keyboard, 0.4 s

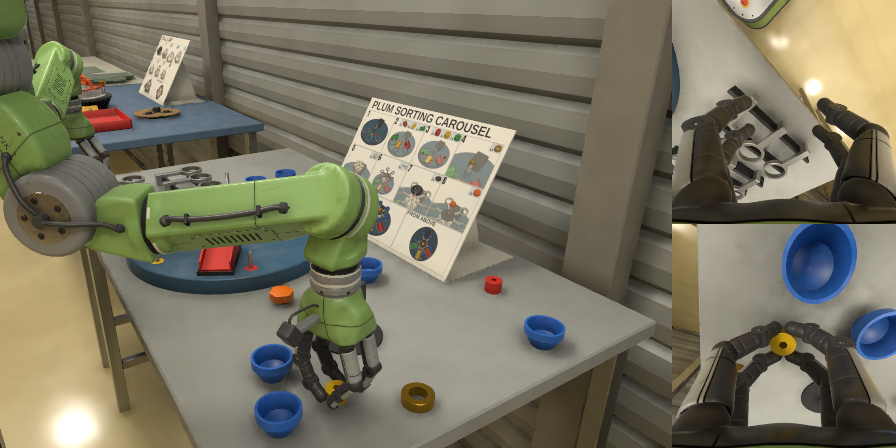R -2 463 563, 0 100 0, -78 0 62, 3, tips 19 -10 145, 18 9 145, -18 8 144, -18 -10 145. L -597 386 1218, 0 100 0, -99 0 17, 72, tips 18 44 146, 18 -44 147, -18 -44 146, -18 44 147. Base. Camera 489, 0 39 92, 100 0 0

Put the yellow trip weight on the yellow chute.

R> r30 x3 thumb 0 1 0 index 0 -1 0 ring 0 1 0
